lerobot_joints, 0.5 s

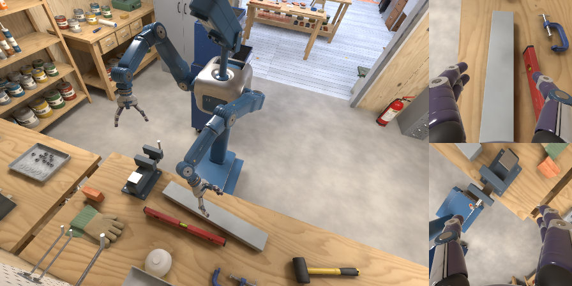R joints 172 25 99 -21 -60 50, 530 -331 343, 21 9 -97, 67 -74 7, 126, tips 0 -75 146, 12 74 147, -12 74 147. L joints 111 -19 45 -37 -75 -157, 699 198 143, 9 67 -74, 99 -14 0, 112, tips 0 65 145, 12 -64 147, -12 -64 147. Torso joints 778. Camera 1133 288 1098, -63 -17 -75, -34 94 7
{"right_j1.pos": 171.7, "right_j2.pos": 25.1, "right_j3.pos": 99.1, "right_j4.pos": -20.8, "right_j5.pos": -60.1, "right_j6.pos": 49.6, "right_grip.pos": 100, "right_thumb_x.pos": 0.0, "right_thumb_y.pos": -74.9, "right_thumb_z.pos": 145.6, "right_index_x.pos": 11.5, "right_index_y.pos": 73.6, "right_index_z.pos": 146.7, "right_middle_x.pos": -11.5, "right_middle_y.pos": 73.6, "right_middle_z.pos": 146.7, "left_j1.pos": 110.7, "left_j2.pos": -18.9, "left_j3.pos": 45.4, "left_j4.pos": -36.7, "left_j5.pos": -75.0, "left_j6.pos": -157.0, "left_grip.pos": 89, "left_thumb_x.pos": 0.0, "left_thumb_y.pos": 65.1, "left_thumb_z.pos": 145.3, "left_index_x.pos": 11.5, "left_index_y.pos": -63.8, "left_index_z.pos": 146.9, "left_middle_x.pos": -11.5, "left_middle_y.pos": -63.8, "left_middle_z.pos": 146.9, "t1.pos": 777.7}

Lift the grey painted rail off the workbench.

{"right_j1.pos": 171.5, "right_j2.pos": 24.8, "right_j3.pos": 98.7, "right_j4.pos": -20.5, "right_j5.pos": -60.4, "right_j6.pos": 49.4, "right_grip.pos": 100, "right_thumb_x.pos": 0.0, "right_thumb_y.pos": -74.9, "right_thumb_z.pos": 145.6, "right_index_x.pos": 11.5, "right_index_y.pos": 73.6, "right_index_z.pos": 146.8, "right_middle_x.pos": -11.5, "right_middle_y.pos": 73.6, "right_middle_z.pos": 146.8, "left_j1.pos": 110.3, "left_j2.pos": -18.8, "left_j3.pos": 44.3, "left_j4.pos": -36.8, "left_j5.pos": -75.8, "left_j6.pos": -157.5, "left_grip.pos": 89, "left_thumb_x.pos": 0.0, "left_thumb_y.pos": 64.8, "left_thumb_z.pos": 145.0, "left_index_x.pos": 11.5, "left_index_y.pos": -63.6, "left_index_z.pos": 146.5, "left_middle_x.pos": -11.5, "left_middle_y.pos": -63.6, "left_middle_z.pos": 146.5, "t1.pos": 756.9}
